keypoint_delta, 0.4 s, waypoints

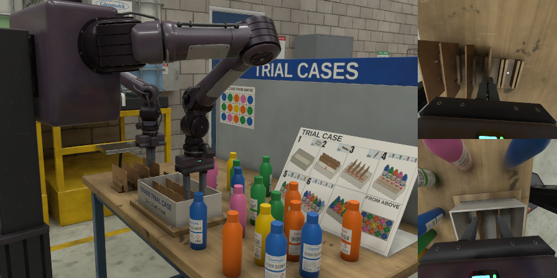R -40 374 1063, 0 100 0, -82 0 -57, 42. L -233 384 1454, 0 100 0, 82 0 57, 2. Base. Camera 1290, 0 19 98, 100 -1 0

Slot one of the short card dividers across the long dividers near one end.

R500504499499499500499499500 L506427486496500494500500505 B500500500
